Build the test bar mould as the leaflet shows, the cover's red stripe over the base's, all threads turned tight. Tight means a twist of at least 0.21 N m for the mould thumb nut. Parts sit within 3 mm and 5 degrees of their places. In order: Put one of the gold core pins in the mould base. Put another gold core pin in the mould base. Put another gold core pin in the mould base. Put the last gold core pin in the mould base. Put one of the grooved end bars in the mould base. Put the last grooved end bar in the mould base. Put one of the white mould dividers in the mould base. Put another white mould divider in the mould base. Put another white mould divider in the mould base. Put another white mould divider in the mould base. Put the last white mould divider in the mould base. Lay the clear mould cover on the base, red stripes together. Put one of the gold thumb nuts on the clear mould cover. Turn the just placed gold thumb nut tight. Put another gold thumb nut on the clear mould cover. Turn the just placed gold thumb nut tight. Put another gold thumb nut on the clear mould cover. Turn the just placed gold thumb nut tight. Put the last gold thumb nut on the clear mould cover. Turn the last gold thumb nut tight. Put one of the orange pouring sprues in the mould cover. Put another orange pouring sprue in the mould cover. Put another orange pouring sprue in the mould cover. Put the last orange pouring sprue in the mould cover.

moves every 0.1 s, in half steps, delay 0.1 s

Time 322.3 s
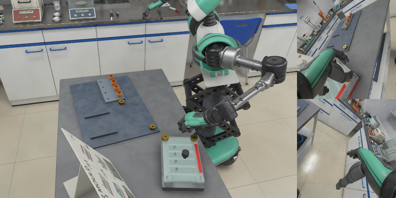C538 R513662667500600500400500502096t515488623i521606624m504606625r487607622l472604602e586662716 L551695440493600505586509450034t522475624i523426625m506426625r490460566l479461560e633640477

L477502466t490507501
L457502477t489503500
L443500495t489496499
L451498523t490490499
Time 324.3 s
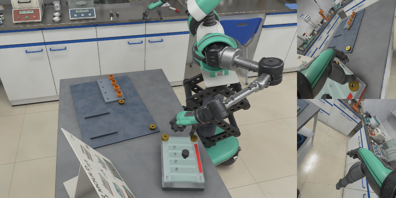C538 R512663668500600500400500502096t515488623i521606624m504606625r487607622l472604602e586662716 L543694443493600505587508451047t519488625i523426625m506426625r490460566l479461560e630639475

L554504480t486506497
L538504457t492512499
L517502444t492519500
L496502444t489526501
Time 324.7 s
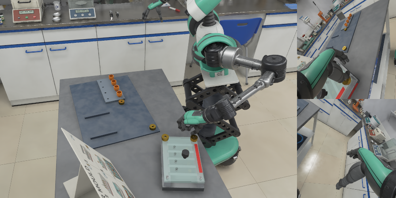C538 R512663668500600499400500502096t515488623i521606624m504606625r487607622l472604602e586662716 L551694442493600506586509450026t515467622i523426625m506426625r490460566l479461560e634639478

L479504447t484529500
L485506450t478529499
L500508454t476515497
L516504478497508497500t502493501
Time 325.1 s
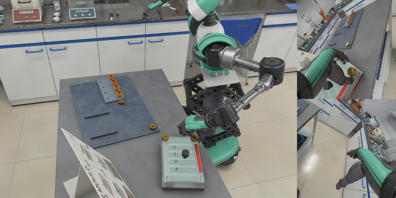C538 R513662667500600500400500501096t515488623i521606624m504606625r487607622l472604602e586662716 L549695433493600505586509451055t504496623i523426625m506426625r490460566l479461560e629641474

L519498506494514493500t511485502
L515498520493520491500t512485501
L515502522491520490500t507491500
L510504513495514491500
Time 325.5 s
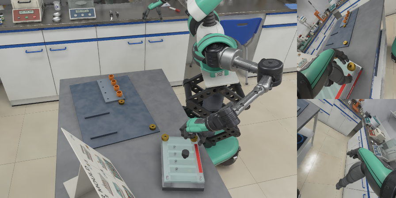C538 R513662667500600500400500502096t515488623i521606624m504606625r487607622l472604602e586662716 L553695434498600502581503442042t513483624i523426625m506426625r490460566l479461560e629639474

L504502506
hold
L499498502500502500500
hold
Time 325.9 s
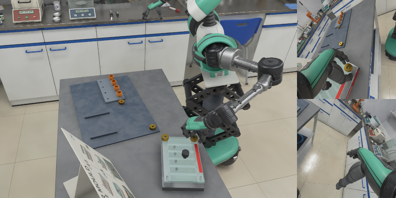C538 R512662667500600500400500502096t515488623i521606624m504606625r487607622l472604602e586662716 L554696435500600500579500438040t515481624i523426625m506426625r490460566l479461560e629639474

L500500500500500500500
Lt500498500i500503500m500504500
Lt500492500i500509500m500509500
Lt500489500i500511500m500510500
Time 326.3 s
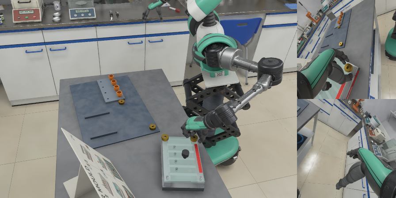C538 R512662667500600500400500502096t515488623i521606624m504606625r487607622l472604602e586662716 L554696435500600500578500438036t515479624i523428625m506428625r490460566l479461560e629639474

Lt501495500i500501500m500502500r500500499
Lt502485496i499506498m500507497r500500497l500500498
Lt503473490i499512496m500512494l501500497
Lt504468487i498516495m499515494r500500497
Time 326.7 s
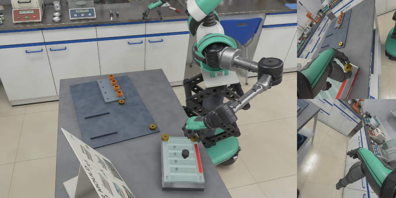C538 R512662667500600500400500502096t515488623i521606624m504606625r487607622l472604602e586662716 L554696435500600500578500438021t515471624i523434625m506435624r490460564l478461558e629639474

Lr500500497l501499497
Lt504469487i498516495m499515494r500500497
Lt504471488i498515495m500513494r500500497l500500498
Lt504473490i498514496m501512495r500500497l500500498
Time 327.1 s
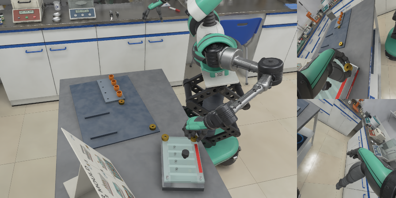C538 R513662667500600500400500502096t515488623i521606624m504606625r487607622l472604602e586662716 L554696435500600500578500438019t515470624i523435625m505437624r490460561l479460555e629639474

Lt503475491i498512497m501511496l501502501
Li499513496l502502502
Lt503474490
Lm499512495l502502503
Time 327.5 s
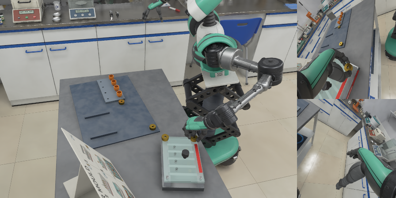C538 R512662667500600500400500502096t515488623i521606624m504606625r487607622l472604602e586662716 L554696435500600500579500438019t515471624i524436625m507437625r490460559l480462555e629639474

Li498512496
Ll502502503
hold
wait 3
L500500500500514500500
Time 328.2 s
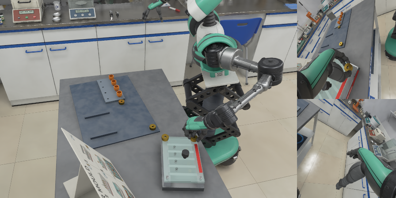C538 R512662667500600500400500502096t515488623i521606624m504606625r487607622l472604602e586662716 L554696435500600501578500438019t515470624i524436625m506437625r490460559l481465559e629639474

L500500500500526500500
L500500500500534500500
L502500501500534500500
L502500501500534500500
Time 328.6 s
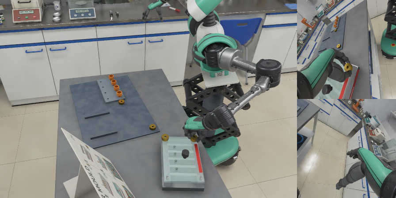C538 R512662667500600500400500502096t515488623i521606624m504606625r487607622l472604602e586662716 L554696435500600501566500425019t515470624i524435625m506437625r490460559l481465559e625641471

L503500499500536500500
L503500499498554499500
L503500499498574499500
L501500498501578498500
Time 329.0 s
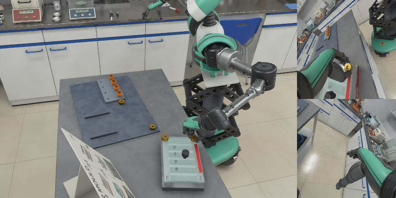C538 R512662667500600500400500502096t515488623i521606624m504606625r487607622l472604602e586662716 L554696434500600500545500411019t515470624i524435625m506437625r490460559l481465559e620642468

L501500498501570498500
L503500499498550499500
L503500497498532499500
L503500497500516500500
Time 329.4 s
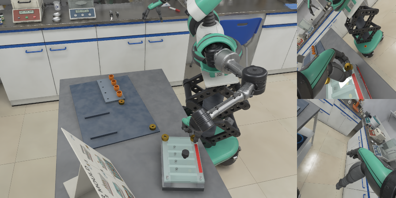C538 R512662667500600500400500502096t515488623i521606624m504606625r487607622l472604602e586662716 L553696434500600500499500400019t518470624i523434625m505437625r490460559l481465559e610644464

hold
L505500498l499500500
hold
hold
L503500497498526499500l501500500e482482497
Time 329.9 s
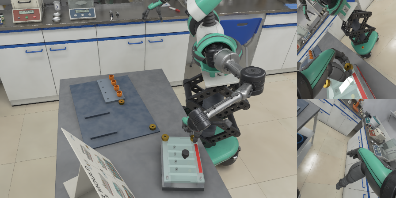C538 R512662667500600500400500502096t515488623i521606624m504606625r487607622l472604602e586662716 L553696434500600501492501400019t518469624i523434625m505437625r490460559l480465559e609644463

L503500497498550499500e470466498
L503500497499562497500e464466498
L503500497499558497500
L503500497498542499500e483486499
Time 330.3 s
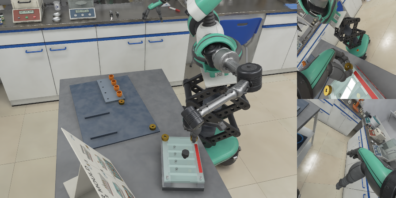C538 R512663667501600500400501502096t515488623i521606624m504606625r487607622l472604602e586662716 L553695434500600501461501408018t521469623i524433625m505438625r490460559l480465558e602639463

L506500496498526499500
hold
L506498496498504499500t494477491
Lm501509496
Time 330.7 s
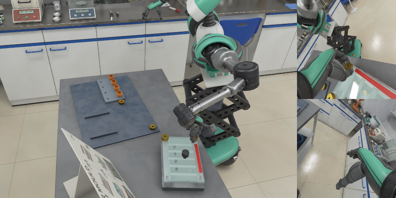C538 R512662667500600500400500502096t515488623i521606624m504606625r487607622l472604602e586662716 L553695435501600501447501415017t523468623i524433625m504439624r490460559l480465558e601638463

Lt493477491
hold
Lt496488496i499508498m501504498
Lt501500500i500500501m501500500
Lt500501500i500499500m500499500
L506500496t500502500i500499500m500498500
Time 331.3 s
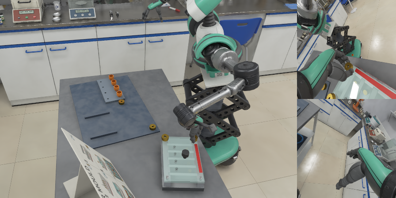C538 R512662667500600500400500502096t515488623i521606624m504606625r487607622l472604602e586662716 L553695435500600501446501416019t524469624i524432626m504438625r490460559l480465558e601638463

L506500496t499502500i500498499m500498500
Lt499502500i500497500m500497500
Lt496509501i500493500m501489501r500500502l500499500
Lt494509501i500495500m501487500r500500504l499497501
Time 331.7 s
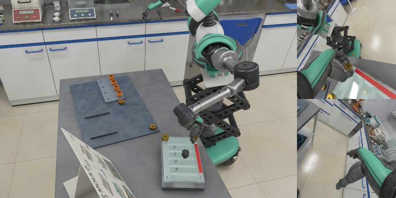C538 R512662667500600500400500502096t515488623i521606624m504606625r487607622l472604602e586662716 L553695434501600501446501416025t523472624i524429626m503434625r490460559l480465558e601638463

Lt494507501i500498500m503490500r500501503
Lt496503500m502498500r500500502l500498501
Lt496503500m501502500r500500502l500499500
Lr500500502l500499500
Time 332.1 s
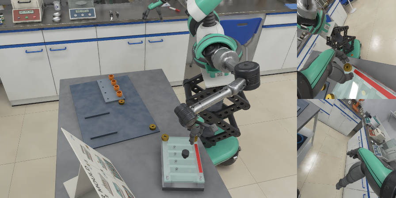C538 R512662667500600500400500502096t515488623i521606624m504606625r487607622l472604602e586662716 L554695434501600500446500416040t516480624i524425626m506425625r490460563l479462559e602638463

Lt497502500r500500502
Lr500500502
hold
Lr500499501
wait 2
L500496500
L500492500500494500500t501500500e499490502
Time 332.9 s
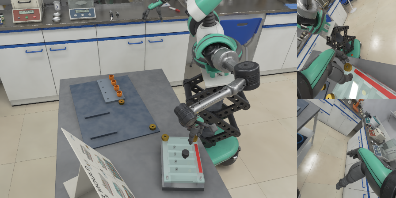C538 R512662667500600500400500502096t515488623i521606624m504606625r487607622l472604602e586662716 L554695434501600500447500416041t514481624i524425626m506426625r490460566l479461559e601638463

L500494500500464500500e507486505
L502496501500432500500t501499500
L502498501500412500500
L502498501499408502500
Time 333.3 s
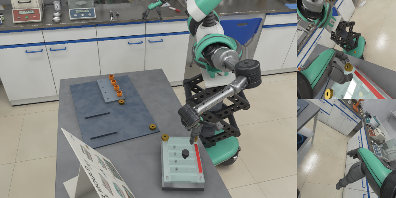C538 R512662667500600500400500502096t515488623i521606624m504606625r487607622l472604602e586662716 L554695434501600500467500406041t515481624i524425626m506426625r490460566l479461559e603635464

L501500503499408502500
L501498503501408503500
L502498501502408501500e572498531
L502498501500406500500e584522534
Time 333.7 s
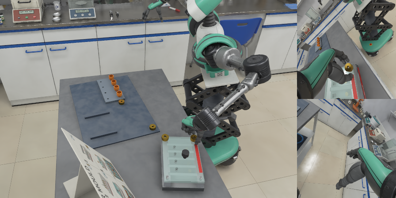C538 R512662667500600500400500502096t515488623i521606624m504606625r487607622l472604602e586662716 L554695434501600500530499405040t515481624i524425626m506426625r490460566l479461559e613632468

L501500503499406502500e589532540
L501500503499416502500e578528542
L499502502501460503500
L499506502501504503500
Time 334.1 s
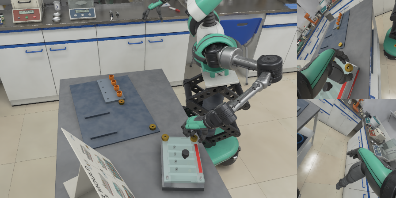C538 R513662667500600500400500502096t515488623i521606624m504606625r487607622l472604602e586662716 L554695435501600500583499445040t515481624i524425626m506426625r490460566l479461559e630637475

L498508499500520500500
hold
L500498500500502500500
L502498501
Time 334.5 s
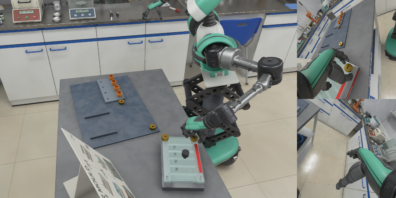C538 R512662667500600500400500502096t515488623i521606624m504606625r487607622l472604602e586662716 L554696435501600500578500438040t515481624i524425626m506426625r490460566l479461559e629638474

hold
hold
Lt500497500i500504500m500502501
Lt500492500i500509500m500508501
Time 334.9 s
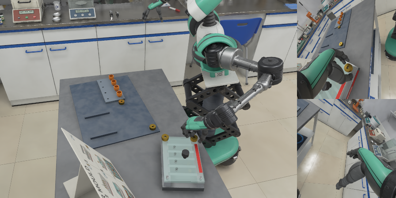C538 R512662667500600500400500502096t515488623i521606624m504606625r487607622l472604602e586662716 L554696435500600501579500438040t515481624i524426626m506426625r490460566l479461559e629638474

Lt500494500i500506500m500506500
Lt501490498i499505499m500505498r500500499l500499499
Lt502479494i498511497m500510496r500500497l501499498
Lt503468488i498516495m500514494l501500497
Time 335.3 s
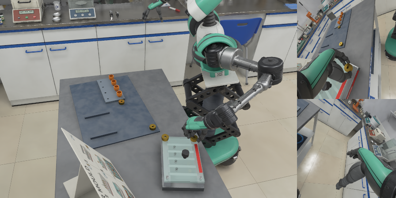C538 R512662667500600500400500502096t515488623i521606624m504606625r487607622l472604602e586662716 L554696435500600501579500438022t515472624i523435625m506435624r490460564l479461558e629638474

Lt504468487i498516495m499513495r500500497l501500497
Lt504468487i498516495m499513495r500500497
Ll500500498
Lt504470487r499500497l500500498
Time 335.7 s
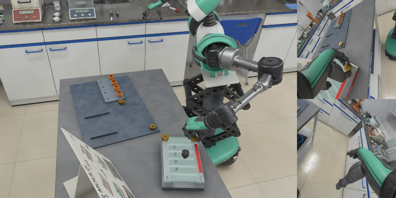C538 R513662667500600500400500502096t515488623i521606624m504606625r487607622l472604602e586662716 L554696435500600501579500438020t515470624i523436625m506436624r491460561l479461555e629638474

Lt504472489i498514495m500511496l500499498
Lt503474491i498513496m500509497r500499497l500499498
Lt503476492i498512496l500499498
Lt503478493i499511497m500508497l500499498
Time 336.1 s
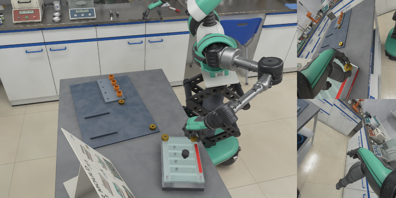C538 R513662667500600500400500502096t515488623i521606624m504606625r487607622l472604602e586662716 L554696435500600501578500438020t515471624i523436625m506436624r490459557l478459552e629638474

Lt503478492l502502503
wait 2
Ll501502503
hold
Ll502502503
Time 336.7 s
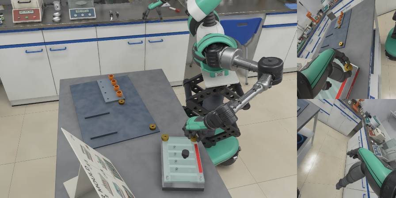C538 R513662667500600500400500502096t515488623i521606624m504606625r487607622l472604602e586662716 L554696435500600501579500438020t515471624i524436625m506436624r491459557l480464557e629638474

hold
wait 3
L499500502500514500500
L499500502500526500500
L500500500500534500500
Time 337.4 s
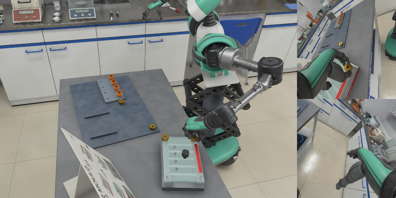C538 R513662667500600500400500502096t515488623i521606624m504606625r487607622l472604602e586662716 L554696435500600500575500434020t515471624i524436625m506436624r491459557l481464558e627639473

L502500501500534500500
L502500501500534500500
L504500502501538498500
L504500502499558497500
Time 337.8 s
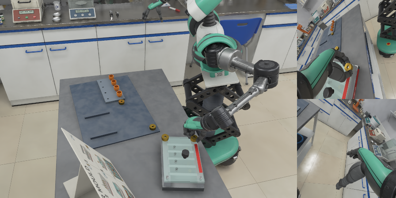C538 R512662667500600500400500502096t515488623i521606624m504606625r487607622l472604602e586662716 L554696434500600500560501420019t519470624i524435626m506437624r491459557l481464558e623640470

L504500500498576499500
L504500500500580500500l500501501
L506500501501572498500t494480493m501505498
L506500501499554497500t491482494i498514496m501503499
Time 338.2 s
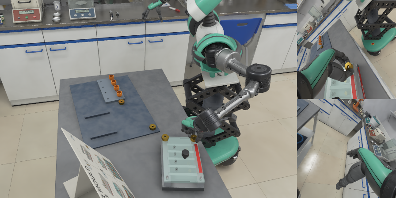C538 R512662667501600500400501502096t515488623i521606624m504606625r487607622l472604602e586662716 L553696434499600500514501401017t525468623i524433626m504439623r491459557l481465559e611643464

L509498499499534497500t489483494m501502499
L509498499499518497500t487484494m502501500
Lm502500499
hold
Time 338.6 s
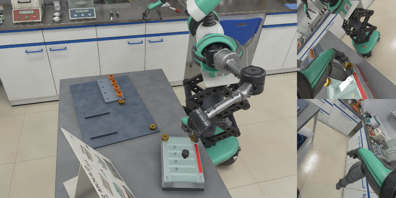C538 R512662667501600500400501502096t515488623i521606624m504606625r487607622l472604602e586662716 L553696434499600500493500400016t526467623i524433626m504440623r491459557l480465559e609643463

hold
Lt494492498i499508499m501500500
Lt501500500i500501500m500501500
Lt500501500i500499500m500499500
Lt500502500i500499499m500498500
Lt499502500i500498499m500497500
Lt499503500i500498500m500496501
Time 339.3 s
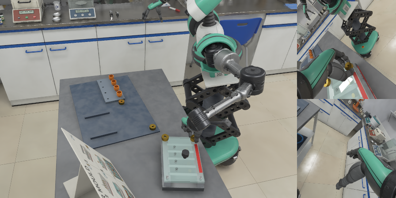C538 R512662667501600500400501502096t515488623i521606624m504606625r487607622l472604602e586662716 L553696434500600500493500400020t526469623i524430626m504439623r491459557l480465559e608643463

Lt496509501i499493500m501488502r500500502l500499500
Lt493509501i499495500m502485502r500501506
Lt492507501i500498500m503487501l500499500
Lt494504500m502497500r499500503l500499500
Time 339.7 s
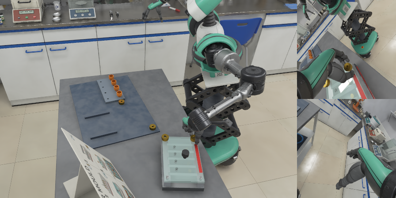C538 R512662667500600500400500502096t515488623i521606624m504606625r487607622l472604602e586662716 L554695434500600500493500400035t522477624i524425626m504428625r491460560l480465559e609643463

Lt496502500m501502500r499500502l500499500
Lr500500502l500499500
Lr500500502l500499500
Lr500500502l500499500
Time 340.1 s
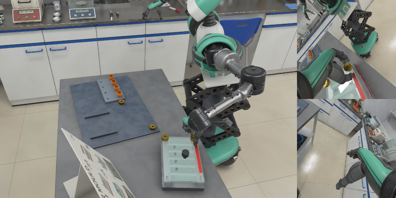C538 R512662667500600500400500502096t515488623i521606624m504606625r487607622l472604602e586662716 L554695434501600500492500400040t516481624i524425626m506426625r490460565l479463559e609643463

Ll500499500
L500500500l500499500
Ll500499500
L500498500t499499500i499501499l500499500
L500486500
L499474502e499486502
L492464509500492500500e502476505
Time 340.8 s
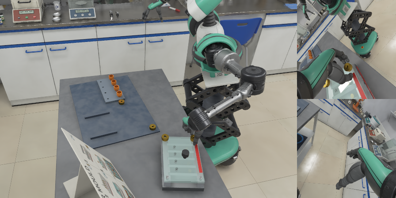C538 R512662667500600500400500502096t515488623i521606624m504606625r487607622l472604602e586662716 L554694434500600500492500400039t515480624i523426625m506426625r490460566l479461559e609642464

L479464519500484500500
L462472534500474500500
L449482543500464500500
L445492548502460501500
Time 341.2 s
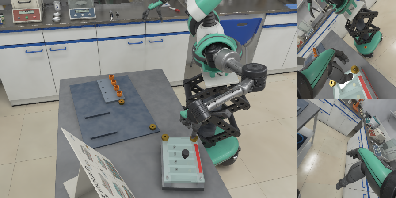C538 R512662667500600500400500502096t515488623i521606624m504606625r487607622l472604602e586662716 L549688439501600500505500400039t515480624i523426625m506426625r490460566l479461559e610640465

L444494550502460501500
L444496550501460503500e515504504
L444498550499458502500
L444502550499458502500
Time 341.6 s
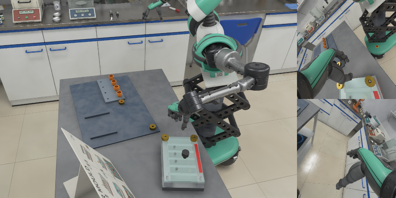C538 R512662667500600500400500502096t515488623i521606624m504606625r487607622l472604602e586662716 L537687449501600500533500406039t515480624i523426625m506426625r490460566l479461559e613640465

L444502550500458500500
L442502549501460503500
L442502549501460503500
L442504549501458503500
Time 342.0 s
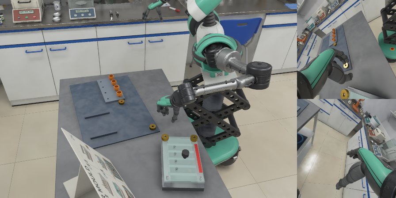C538 R512662667500600500400500502096t515488623i521606624m504606625r487607622l472604602e586662716 L527687458501600500555499417039t515480624i523426625m506426625r490460566l479461559e614639466

L444504550499458502500
L444506550499460502500
L444506550499460502500
L442506549501460503500
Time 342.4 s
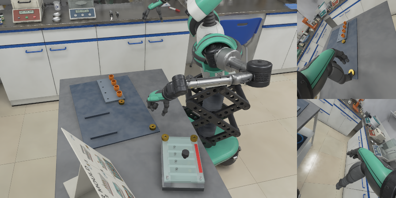C538 R512662667500600500400500502096t515488623i521606624m504606625r487607622l472604602e586662716 L515688469501600500579499438039t515480624i523426625m506426625r490460566l479461559e613636466

L442506549499458502500
L442508549499458502500
L442508549499458502500
L444510550500460500500
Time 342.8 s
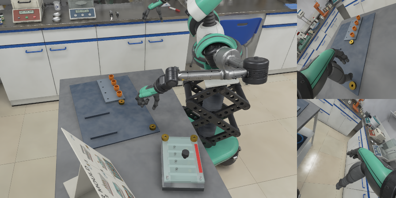C538 R512662667500600500400500502096t515488623i521606624m504606625r487607622l472604602e586662716 L503690479501600500593499463039t515480624i523426625m506426625r490460566l479461559e606632465

L444510550500460500500
L442512549499460502500
L441512551499460502500
L441512551499460502500
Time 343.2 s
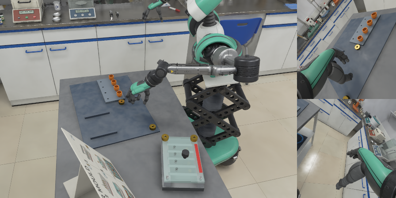C538 R512662667500600500400500502096t515488623i521606624m504606625r487607622l472604602e586662716 L494692488502600500599498487039t515480624i523426625m506426625r490460566l479461559e598631464

L441514551499460502500
L443516547499458502500
L444518544499458502500e394674509
L447520543499460502500e395656531
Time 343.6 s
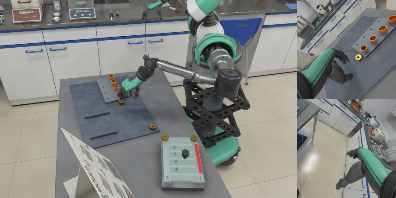C538 R512662667500600500400500502096t515488623i521606624m504606625r487607622l472604602e586662716 L481695499501600500598499519039t515480624i523426625m506426625r490460566l479461559e576659461

L451522542497466501500
L469530532497476501500
L483530519497488501500
L495522507
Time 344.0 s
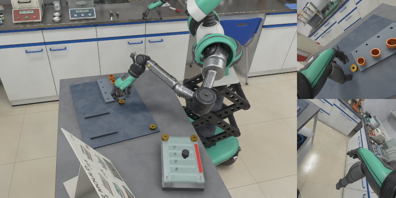C538 R512662667500600500400500502096t515488623i521606624m504606625r487607622l472604602e586662716 L473700506500600500592500539039t515480624i523426625m506426625r490460566l479461559e563675468

hold
hold
hold
L500510500
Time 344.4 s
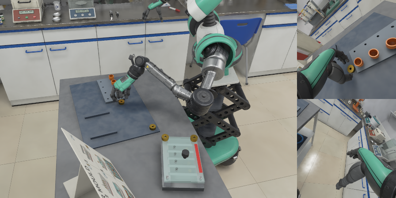C538 R512662667500600500400500502096t515488623i521606624m504606625r487607622l472604602e586662716 L472702507500600499592501539039t515480624i523426625m506426625r490460566l479461559e562675468

L500522500
L501526498501500498500
L501522498
L500514500
